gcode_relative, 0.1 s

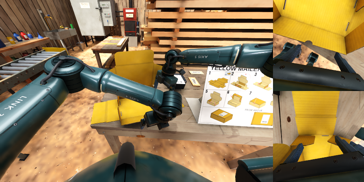R 496 -185 88, -8 12 -99, -93 -37 2, 103. L 331 -108 44, 26 6 -96, 21 -98 -1, 110. Base. Camera 111 -7 448, 75 -6 -66, -9 -100 0

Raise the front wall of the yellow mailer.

T1 G91 G1 X0.0 Y0.0 Z0.0 A0.0 B0.0 C0.0 S104.0
T2 G91 G1 X7.3 Y1.2 Z4.9
